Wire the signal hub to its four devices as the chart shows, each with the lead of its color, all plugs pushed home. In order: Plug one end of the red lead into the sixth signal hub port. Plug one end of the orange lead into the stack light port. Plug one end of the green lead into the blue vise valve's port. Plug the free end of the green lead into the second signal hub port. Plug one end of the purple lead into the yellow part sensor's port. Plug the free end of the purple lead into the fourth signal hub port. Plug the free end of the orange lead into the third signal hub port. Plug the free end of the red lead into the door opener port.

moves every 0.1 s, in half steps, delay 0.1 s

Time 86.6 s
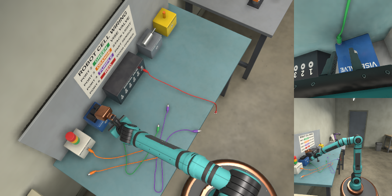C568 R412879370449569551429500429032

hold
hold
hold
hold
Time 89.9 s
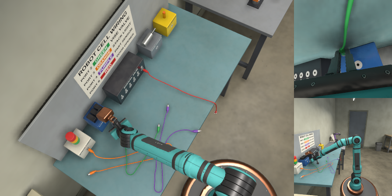C568 R412886370453569555424500435013

R492464463498460500500
R485468470498464500500
R483472477498472500500
R487482487
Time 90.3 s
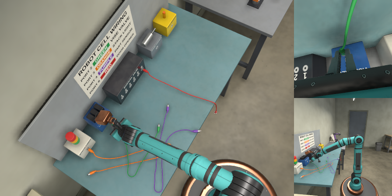C568 R412880365444570544439500421013

hold
hold
hold
hold
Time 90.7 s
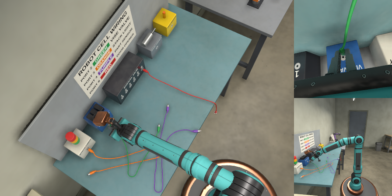C568 R410878363441571539445500416013

hold
hold
hold
hold
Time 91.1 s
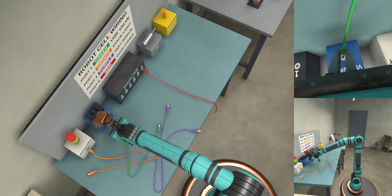C568 R410878363441571539445500416013

hold
R502496500
R501492506500498500500
R501490513502496500500
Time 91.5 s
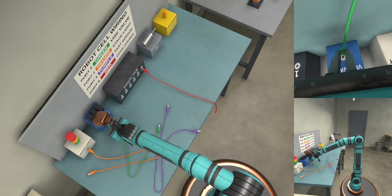C568 R410878363441571539445500416013

R497490514
R493492511
R489494510
R487496509
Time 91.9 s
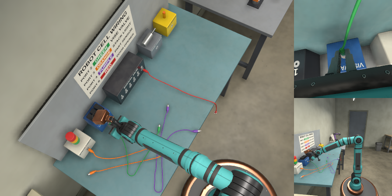C568 R409877365440570538447501415013

R485498511
R483498512
R483498512500500502500
R483498510
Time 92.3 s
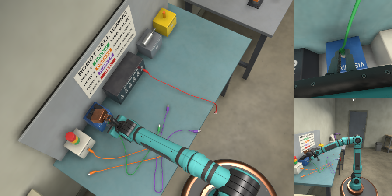C568 R407877367441571538447501415013

hold
hold
hold
hold
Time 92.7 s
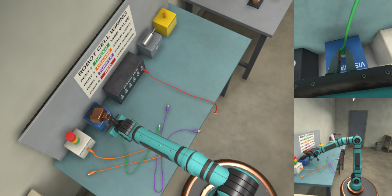C568 R406877367441571538446500416013

hold
hold
hold
R498498501
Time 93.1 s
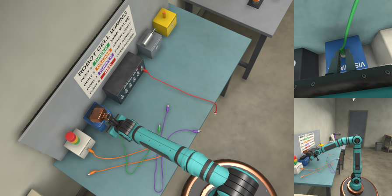C568 R406877367441571538446500416013

R502498499
R503498497
hold
hold
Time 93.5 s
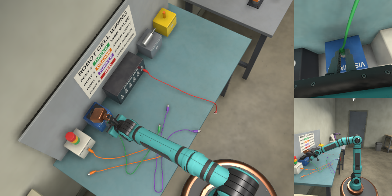C568 R406877367440570538446500416013

hold
hold
hold
R503496497500498500519
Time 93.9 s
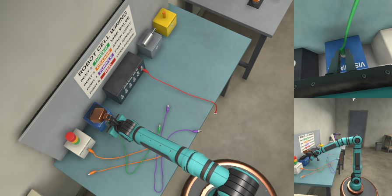C568 R406877367440570538446500416013

hold
R502496499
hold
R507494498
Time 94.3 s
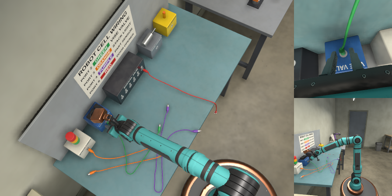C568 R406877367439570538447500415032

R518480492500502500500
R534466486500508500500
R556458483499522498500
R573456480499534498500
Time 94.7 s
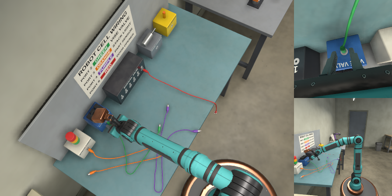C568 R410874366440570539445500416032

R586462484499544498500
R594470486500548498500
R599478489500550498500
R601484489499550498500
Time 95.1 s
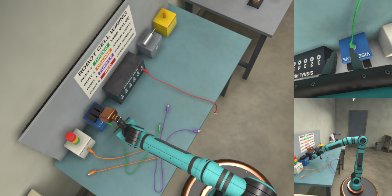C568 R423869363452571551428500431032

R603490490499550498500
R605494490499550498500
R605500492499550498500
R605504492499550498500
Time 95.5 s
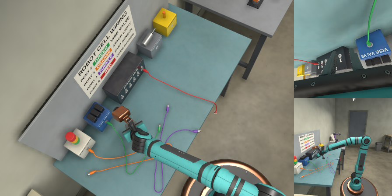C568 R437868362465572560413500450032

R604508494499550498500
R605514492499550498500
R602518494498550500500
R600526493498550500500
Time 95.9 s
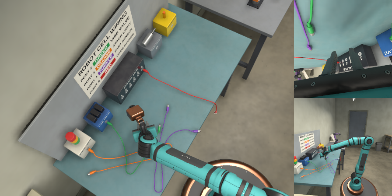C568 R456869361485573567402500479032

R596532494497548497500
R585540496497546497500
R563542497497538497500
R542538498499528498500
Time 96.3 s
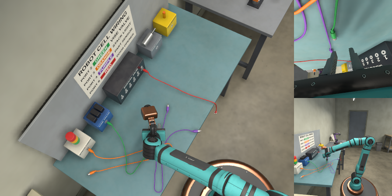C568 R470874361503574567400499505032

hold
R511512498500508500500
R504502499500504500500
hold
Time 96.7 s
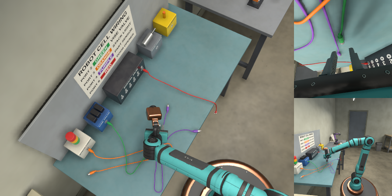C568 R474879361509574567401500514032

hold
R500516498500502500507
R500534498
R500546500
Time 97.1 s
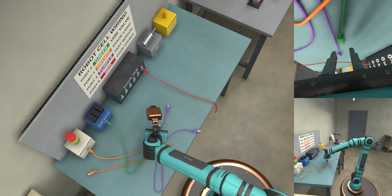C568 R474880360510574566401500515039

R502546500
R502536499
R502522499
R500510498
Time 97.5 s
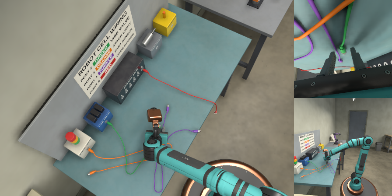C568 R474887361511574566401500515039

hold
hold
hold
R502498500500500500461
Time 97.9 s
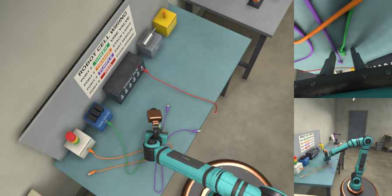C568 R474888361510574566401500515039

hold
hold
hold
R502500499
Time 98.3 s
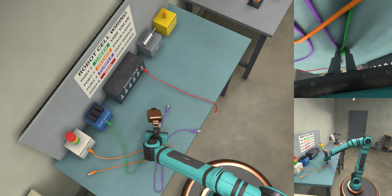C568 R474888361511574566401500516013

hold
hold
hold
R495490513
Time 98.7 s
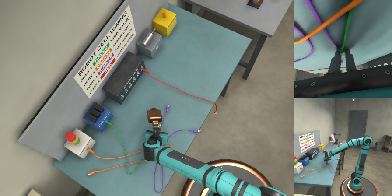C568 R474888361510574566401500515013

R489482530500494500500
R479476546500482500500
R472474555500468500500
R467476560500458500500
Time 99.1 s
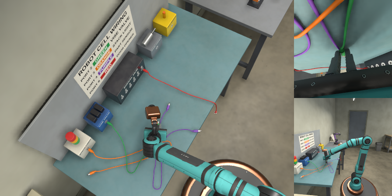C568 R472886364509574566401500512013

R462478563500454502500
R460480564500452502500
R458480564500450502500
R456482563500450502500
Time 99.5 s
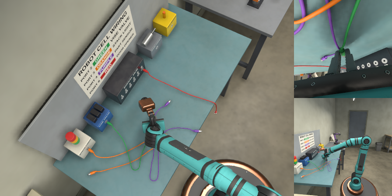C568 R466883374493575566401501489013

R454482563500450502500
R452484563501450502500
R453486561502450500500
R451486560502450500500
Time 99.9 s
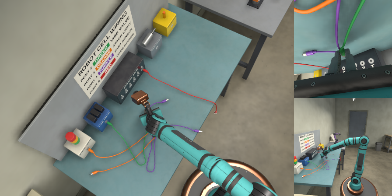C568 R458881384475576560408500462013

R451486560501450502500
R447488559500450502500
R447488557500450502500
R446490553500450500500
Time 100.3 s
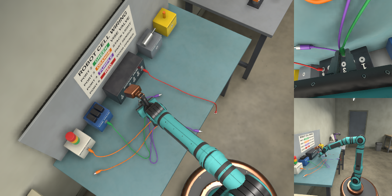C568 R449879395458576550424500435013

R445490549502452500500
R449490541502462500500
R455492534501474502500
R470494522500484502500
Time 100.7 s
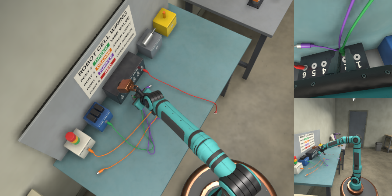C568 R440878403448576538441500419013

R483494510
hold
hold
hold
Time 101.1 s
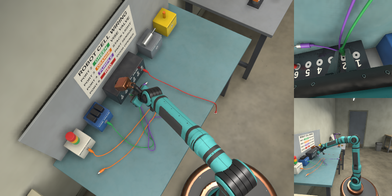C568 R437878405445576535446500416013

hold
hold
hold
R499496496
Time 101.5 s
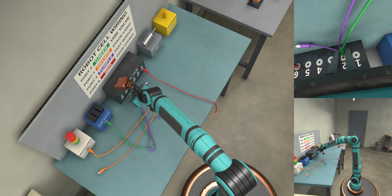C568 R437878405445576535446500416013

hold
hold
R501498496
hold
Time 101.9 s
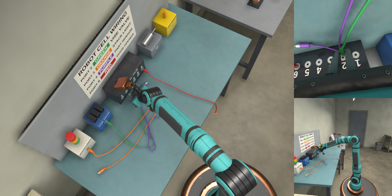C568 R437878405445576535446500416013

hold
hold
R501494506
R501492515500498500500
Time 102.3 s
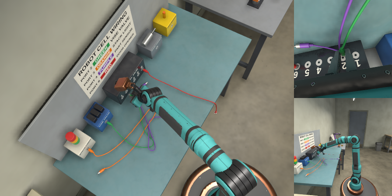C568 R437878405445576535446500416013

R496494516
R493496513
R489496510
R486496509
